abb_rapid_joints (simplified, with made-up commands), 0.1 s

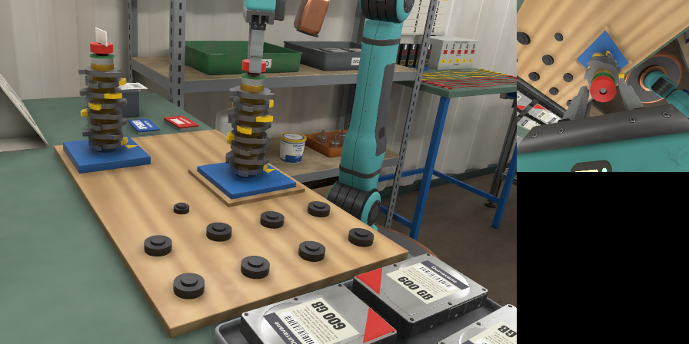R joints -32 -4 89 0 96 -132, 522 288 1110, 0 0 -100, -28 -96 0, 54. Camera 833 1107 1255, -35 -86 -38, -93 35 8
MoveAbsJ [-31.9,-4.3,88.6,0.1,95.6,-131.8], v10, fine, tool0;
g_MoveTo 53.9;

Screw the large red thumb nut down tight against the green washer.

MoveAbsJ [-31.9,-4.4,88.5,0.0,95.7,-131.8], v10, fine, tool0;
g_MoveTo 27.9;
